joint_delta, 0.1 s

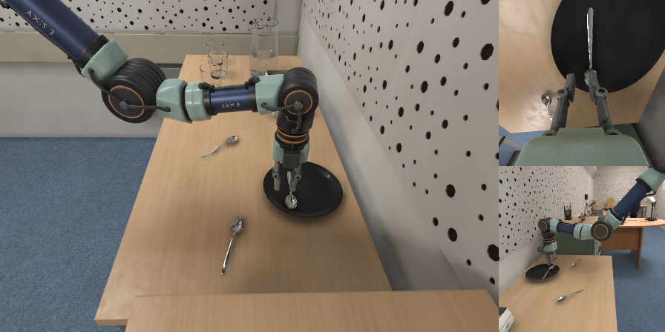R joints 8 34 66 0 -100 -92, 532 -76 793, 1 0 -100, 99 -11 1, 23. Torso joints 235. Base. Camera 424 -544 1274, 4 74 -67, 100 -3 2

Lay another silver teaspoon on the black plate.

R544453591498451476512
